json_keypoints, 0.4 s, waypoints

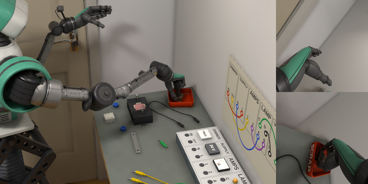R 735 -155 29, 20 -29 -94, 80 61 -2, 22, tips 14 22 124, 16 72 125, 6 45 62, -10 43 56, -22 42 51. L 522 112 362, 74 -67 -8, -66 -70 -27, 96, tips 15 12 123, 21 -106 124, 4 -106 125, -13 -107 122, -28 -104 102. Camera -300 -1540 1242, 42 70 -57, 86 -51 0
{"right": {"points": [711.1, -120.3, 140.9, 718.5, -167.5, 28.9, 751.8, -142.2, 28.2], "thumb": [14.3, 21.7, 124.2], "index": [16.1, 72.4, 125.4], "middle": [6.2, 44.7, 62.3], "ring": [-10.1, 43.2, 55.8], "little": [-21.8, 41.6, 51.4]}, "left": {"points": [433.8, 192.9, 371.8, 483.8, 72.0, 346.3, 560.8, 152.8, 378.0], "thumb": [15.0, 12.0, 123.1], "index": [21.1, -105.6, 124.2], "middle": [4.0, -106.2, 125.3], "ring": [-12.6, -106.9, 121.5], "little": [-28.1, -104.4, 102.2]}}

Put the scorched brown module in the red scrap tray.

{"right": {"points": [711.5, -120.4, 134.9, 724.8, -163.2, 22.7, 746.3, -146.8, 22.3], "thumb": [15.1, 38.6, 120.2], "index": [17.5, 56.4, 121.4], "middle": [6.2, 44.7, 62.2], "ring": [-10.3, 43.5, 55.6], "little": [-21.1, 40.7, 52.2]}, "left": {"points": [433.2, 193.0, 372.0, 483.2, 72.1, 346.5, 560.2, 152.9, 378.3]}}
